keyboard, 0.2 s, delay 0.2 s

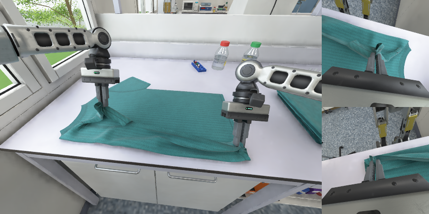R 240 337 221, -6 83 -56, -99 0 11, 5. L -208 291 353, -5 90 -43, -99 0 10, 6. Base. Head 6 41. Camera 397, 0 66 75, 100 0 0

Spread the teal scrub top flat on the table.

R> a1 r1 s12 z2 L> a2 r9 s18 k1
